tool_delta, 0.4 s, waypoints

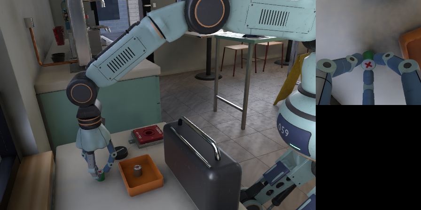R -196 426 549, 0 100 -1, 85 0 -52, 21, tips 0 -18 147, 16 9 147, -17 10 147. Base. Camera 458, -2 39 92, 100 6 0

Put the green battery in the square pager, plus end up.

R503500483500500500483t500513493i484491490m516491491 B500500500
